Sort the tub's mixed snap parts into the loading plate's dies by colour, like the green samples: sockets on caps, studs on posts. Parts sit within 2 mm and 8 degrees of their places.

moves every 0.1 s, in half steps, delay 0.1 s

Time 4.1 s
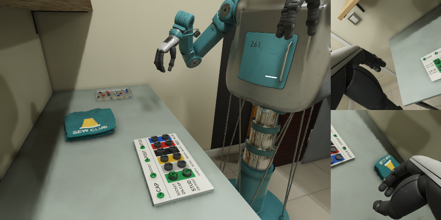C524 R502548470500600500417500444019t515530624i521564625m504564625e538546536 L568504359500600500583500556096t515512623i521394624m504394625e645477330

hold
hold
R500506500e498502504 L500508500e492520496
R499522498e487498523 L499522498e481550492
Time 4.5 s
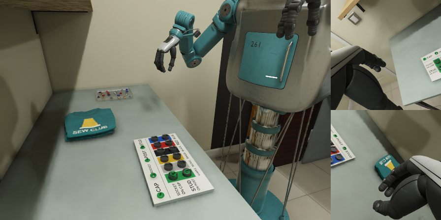C524 R502548470500600500417500444019t515530624i521564625m504564625e538546537 L568505359500600500583500556096t515512623i521394624m504394625e645478330

R496544498502500499500e484506531 L497542500e474576490
R496560498502500496500e491526520 L497552500e473584491
R496562498502500496500e498542507 L500552500e475582492
R496560498502500496500e500546500 L502548499e477576493
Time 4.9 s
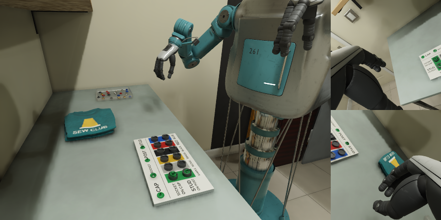C524 R501560469502600502417503444019t515530624i521564625m504564625e536551541 L568515359500600500583500556096t515512623i521394624m504394625e640495328

R496550498e495544497 L502538499e475570494
R498532497e488538494 L501524502e471558495
Re491520495 Le478534497
R500500500
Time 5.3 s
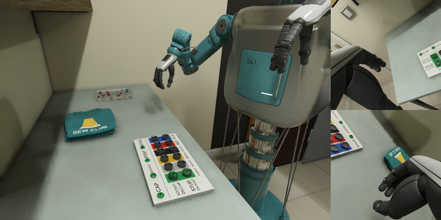C524 R501567469503600502417504444019t515530624i521564625m504564625e534559540 L568520359500600500583500556096t515512623i521394624m504394625e634507327

L501498502
hold
hold
R496504511500502500500
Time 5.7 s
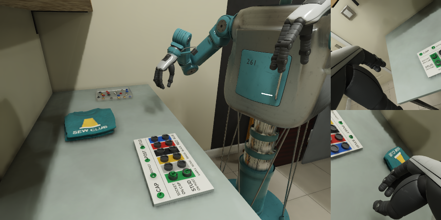C524 R501567469503600502417504444019t515530624i521564625m504564625e534558540 L568520359500600500583500556096t515512623i521394624m504394625e634506327

R490504526500504500500
R482508551500506500500
R471512572500506500500
R466514589500506503500
